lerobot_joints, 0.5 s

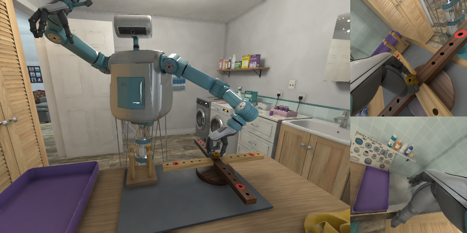R joints 123 20 -79 88 -96 99 -113, 468 -57 571, 0 0 -100, 100 0 0, 96, tips 15 -12 123, 21 106 124, 4 106 125. L joints -20 62 19 74 104 -80 -97, 274 540 102, 0 -1 -100, -41 91 -1, 17, tips 17 -24 124, 15 -68 125, 6 -44 64. Torso joints 459. Base. Camera 914 589 431, -91 -34 -25, -35 94 0
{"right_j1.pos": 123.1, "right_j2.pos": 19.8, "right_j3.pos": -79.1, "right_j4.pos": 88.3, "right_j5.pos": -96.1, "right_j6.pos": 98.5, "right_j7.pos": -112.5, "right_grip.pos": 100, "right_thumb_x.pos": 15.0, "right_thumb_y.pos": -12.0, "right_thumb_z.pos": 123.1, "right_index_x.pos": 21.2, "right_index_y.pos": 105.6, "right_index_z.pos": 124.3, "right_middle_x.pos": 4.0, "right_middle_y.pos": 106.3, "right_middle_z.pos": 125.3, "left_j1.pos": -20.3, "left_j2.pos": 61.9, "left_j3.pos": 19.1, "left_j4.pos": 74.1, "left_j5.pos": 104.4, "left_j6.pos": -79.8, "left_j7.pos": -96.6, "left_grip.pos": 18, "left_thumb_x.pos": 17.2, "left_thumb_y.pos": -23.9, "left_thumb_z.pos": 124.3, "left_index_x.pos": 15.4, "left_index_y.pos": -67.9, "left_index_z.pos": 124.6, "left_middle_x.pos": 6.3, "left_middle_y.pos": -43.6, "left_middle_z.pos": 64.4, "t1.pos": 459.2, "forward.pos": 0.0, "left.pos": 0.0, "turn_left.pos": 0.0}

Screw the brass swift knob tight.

{"right_j1.pos": 123.1, "right_j2.pos": 19.8, "right_j3.pos": -79.1, "right_j4.pos": 88.3, "right_j5.pos": -96.1, "right_j6.pos": 98.6, "right_j7.pos": -112.5, "right_grip.pos": 100, "right_thumb_x.pos": 15.0, "right_thumb_y.pos": -12.0, "right_thumb_z.pos": 123.1, "right_index_x.pos": 21.2, "right_index_y.pos": 105.6, "right_index_z.pos": 124.3, "right_middle_x.pos": 4.0, "right_middle_y.pos": 106.3, "right_middle_z.pos": 125.3, "left_j1.pos": 14.4, "left_j2.pos": 62.9, "left_j3.pos": -12.0, "left_j4.pos": 59.3, "left_j5.pos": 92.4, "left_j6.pos": -105.2, "left_j7.pos": -134.3, "left_grip.pos": 2, "left_thumb_x.pos": 15.2, "left_thumb_y.pos": -41.9, "left_thumb_z.pos": 119.3, "left_index_x.pos": 17.6, "left_index_y.pos": -52.0, "left_index_z.pos": 120.1, "left_middle_x.pos": 6.3, "left_middle_y.pos": -44.6, "left_middle_z.pos": 62.4, "t1.pos": 459.1, "forward.pos": 0.2, "left.pos": -0.1, "turn_left.pos": 0.0}
